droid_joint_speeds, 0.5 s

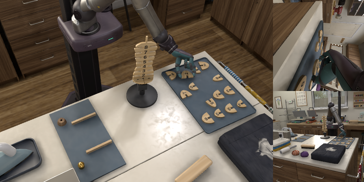R joints -27 50 25 112 34 -53 -97, 510 334 911, 76 -29 -58, 36 93 1, 36, tips 14 12 124, 15 81 125, 6 45 63, -10 42 56, -22 42 51. Torso joints 712. Base. Camera 1263 -399 1950, -57 33 -75, 49 87 1

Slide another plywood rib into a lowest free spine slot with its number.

[0.89, -0.17, -0.04, 0.63, -2.00, -0.22, 0.54, 0.78, 0.000, 0.000, 0.000, 0.000, 0.000, 0.000, 0.000, 0.000, 0.000, 0.000, 0.000, 0.000, 0.000, 0.000, 0.000, 0.002, 0.000, 0.000, 0.000]
